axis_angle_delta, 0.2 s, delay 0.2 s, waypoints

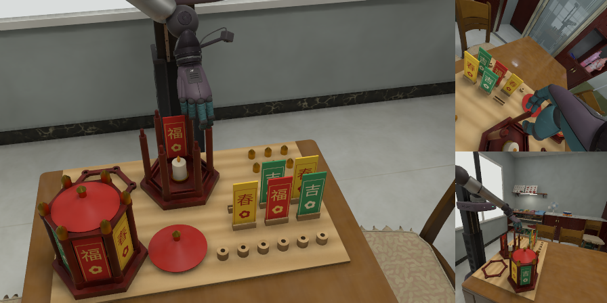R 494 9 1044, 2 2 -100, 100 6 2, 24, tips 15 27 124, 23 66 125, 6 66 125, -10 40 66, -21 39 60. Base. Camera 1427 -115 1756, -74 15 -65, 19 98 0

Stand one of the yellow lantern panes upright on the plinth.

position: 10.6 5.7 -1.1; rotation: -0.23 0.39 -0.89 1.7; gripper: 2.3; thumb: 0.0 0.1 0.0; index: -0.1 0.0 -0.1; middle: 0.0 0.0 0.0; ring: 0.0 0.0 0.0; little: -0.1 0.1 -0.1
base: 0.0 0.1 0.0
